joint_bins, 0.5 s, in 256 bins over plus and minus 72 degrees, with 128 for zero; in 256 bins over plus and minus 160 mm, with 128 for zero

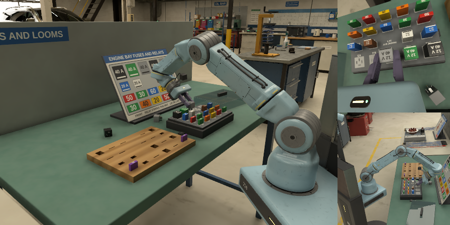R joints 46 52 -21 73 -52 139 -72, 300 -415 83, -52 59 -62, 75 66 0, 27. Torso joints 480. Base. Camera 576 676 429, -16 -93 -33, -99 17 0

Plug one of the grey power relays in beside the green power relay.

128 129 128 128 129 126 129 64 128 128 128 128
